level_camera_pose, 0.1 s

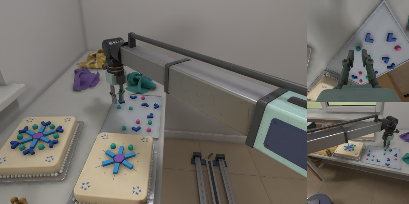R -140 482 769, 0 100 0, 76 0 65, 22. Base. Camera 538, 2 54 84, 100 -3 0
R465620442500600500576500565022 B500500500

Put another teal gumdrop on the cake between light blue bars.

R465624443500600500576500565022
